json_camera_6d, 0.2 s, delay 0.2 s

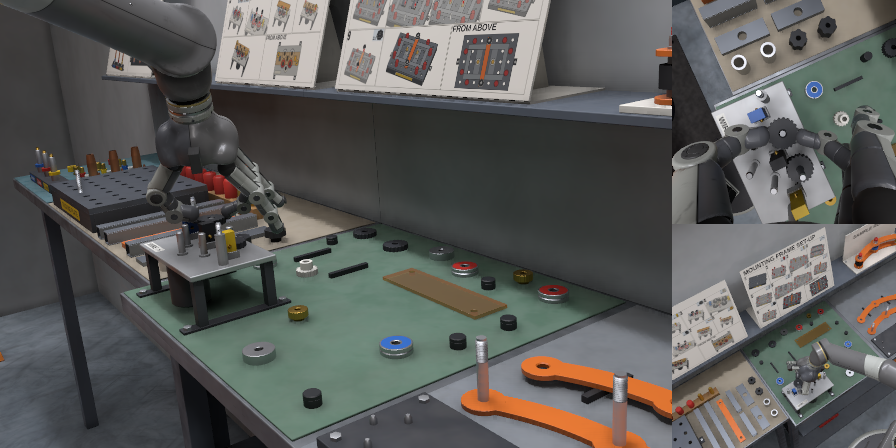R -185 -12 1107, 5 78 62, 99 -11 6, 31, tips 0 -30 158, 30 101 175, 0 25 161, -30 95 177. Base. Camera 388, -9 -96 -27
{"arm": {"position": [-0.185, -0.012, 1.107], "rotation": [-0.119, -0.611, 0.783, 0.992, -0.114, 0.061], "gripper": 0.031, "thumb": [0.000, -0.030, 0.158], "index": [0.030, 0.101, 0.175], "middle": [0.000, 0.025, 0.161], "ring": [-0.030, 0.095, 0.177]}, "base": [0.000, 0.000, 0.000]}

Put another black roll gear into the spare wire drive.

{"arm": {"position": [-0.185, -0.012, 1.107], "rotation": [-0.119, -0.610, 0.783, 0.992, -0.114, 0.061], "gripper": 0.039, "thumb": [0.000, -0.032, 0.158], "index": [0.030, 0.110, 0.168], "middle": [0.000, 0.030, 0.161], "ring": [-0.030, 0.106, 0.171]}, "base": [0.000, 0.000, 0.000]}
